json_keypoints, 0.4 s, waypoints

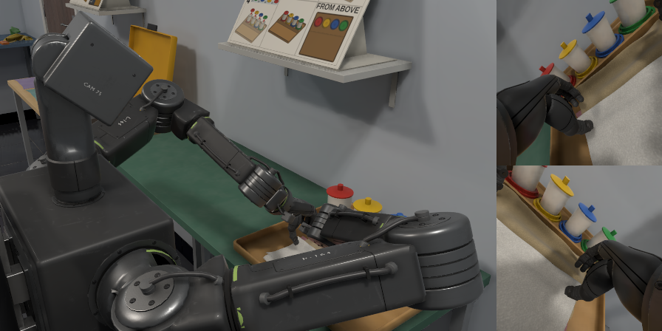R 553 -104 48, 13 -1 -99, 99 0 13, 35, tips 13 15 105, 18 63 105, 3 63 105, -10 64 102, -23 66 92. L 555 84 46, 14 1 -99, -99 0 -14, 35, tips 13 -16 105, 18 -63 105, 3 -63 105, -10 -64 102, -23 -66 92. Base. Camera -92 -607 645, 53 74 -41, 81 -58 0
{"right": {"points": [536.6, -103.0, 166.9, 525.3, -103.7, 44.3, 580.2, -103.5, 51.7], "thumb": [12.7, 15.1, 104.7], "index": [17.5, 63.0, 105.0], "middle": [3.2, 63.3, 105.0], "ring": [-10.4, 63.8, 102.0], "little": [-23.3, 65.6, 92.1]}, "left": {"points": [538.7, 82.9, 164.4, 528.2, 83.8, 41.8, 582.3, 83.9, 49.3], "thumb": [12.5, -15.8, 104.5], "index": [17.8, -63.0, 104.9], "middle": [3.3, -62.9, 105.4], "ring": [-10.5, -63.5, 102.3], "little": [-22.9, -65.6, 92.1]}, "base": [0.0, 0.0, 0.000]}

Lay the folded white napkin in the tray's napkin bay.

{"right": {"points": [536.6, -102.6, 152.0, 525.4, -103.6, 29.4, 580.2, -103.2, 36.9], "thumb": [12.7, 15.2, 104.0], "index": [17.5, 63.2, 105.0], "middle": [3.1, 62.8, 105.0], "ring": [-10.4, 64.1, 102.0], "little": [-23.3, 65.4, 91.9]}, "left": {"points": [538.5, 82.9, 149.1, 527.8, 83.7, 26.4, 582.3, 83.8, 34.0], "thumb": [12.9, -15.7, 104.2], "index": [17.8, -63.1, 104.9], "middle": [3.3, -63.1, 105.4], "ring": [-10.5, -63.5, 102.4], "little": [-22.8, -65.5, 92.1]}}
